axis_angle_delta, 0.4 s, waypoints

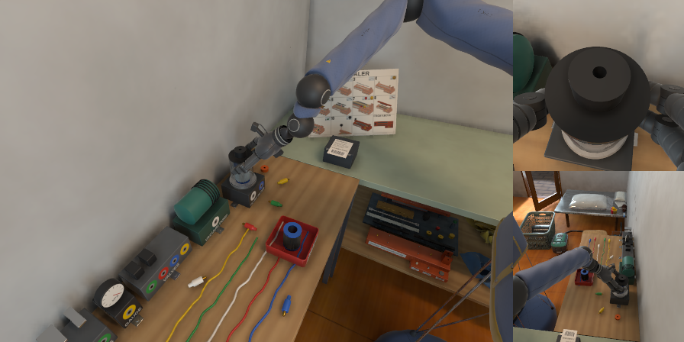R 879 -28 156, 71 18 -68, 24 -97 -1, 76, tips 0 -52 176, 15 46 178, -15 47 178. Camera 399 528 725, 46 -61 -64, -82 -57 -5

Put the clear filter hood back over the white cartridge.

position: -0.1 0.0 -2.2; rotation: -0.39 0.90 0.20 0.2; gripper: 6.1; thumb: 0.0 2.0 -0.3; index: 0.0 -1.7 -0.3; middle: 0.0 -1.6 -0.2
